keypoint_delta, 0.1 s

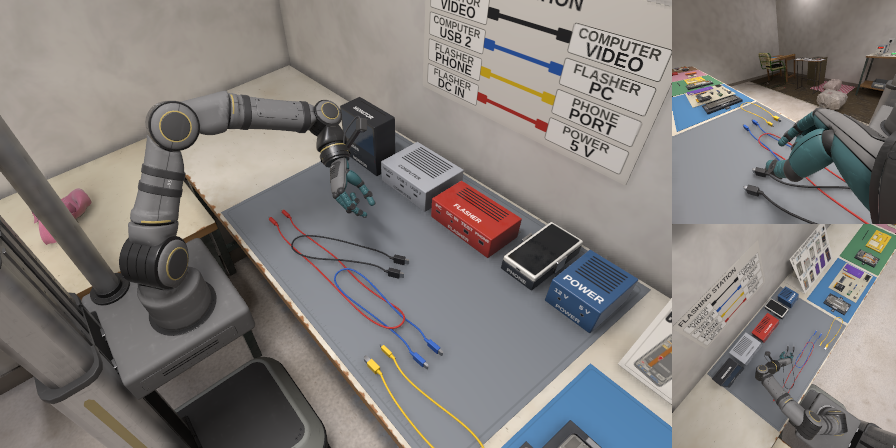R -4 642 689, 65 67 -35, -49 1 -87, 14, tips 12 20 104, 13 58 105, 5 37 62. Base. Camera 796, -7 70 71, 99 11 0

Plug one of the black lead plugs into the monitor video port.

R505526516502492485496486478t500500500i500501500m500500500 B500500500
